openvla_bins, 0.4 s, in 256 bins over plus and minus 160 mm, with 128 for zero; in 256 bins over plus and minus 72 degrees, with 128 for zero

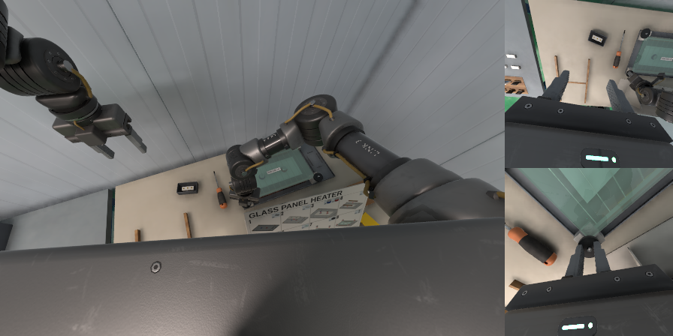R -28 145 720, 0 50 87, 99 14 -8, 19. L -325 -45 431, 0 50 87, 98 -19 11, 70. Base. Camera 1601, 0 -49 -87

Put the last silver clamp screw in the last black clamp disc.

131 122 118 128 128 128 45 128 128 128 128 128 128 162 128 128 128
